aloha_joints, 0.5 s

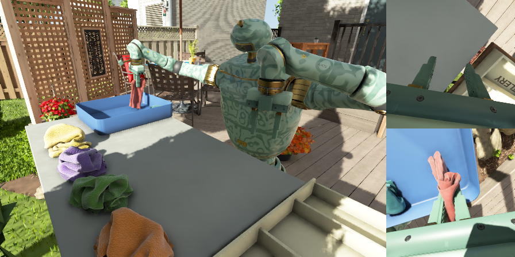R joints 131 92 -88 89 -165 154 -73, 404 -630 950, -1 -13 -99, 0 -99 13, 13. L joints 135 65 -90 120 160 -131 127, 444 287 972, 0 0 -100, -35 94 0, 50. Torso joints 152. Base. Camera 975 620 1232, -58 -72 -39, -78 62 1
[2.352, 1.126, -1.573, 2.103, 2.794, -2.288, 2.218, 0.46, 2.292, 1.614, -1.530, 1.549, -2.880, 2.684, -1.271, 0.12, 0.152, 0.000, 0.000, 0.000]

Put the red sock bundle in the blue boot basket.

[2.352, 1.127, -1.573, 2.103, 2.794, -2.288, 2.218, 0.46, 2.138, 1.677, -1.424, 1.691, -2.669, 2.589, -1.062, 0.09, 0.152, 0.000, 0.000, 0.000]
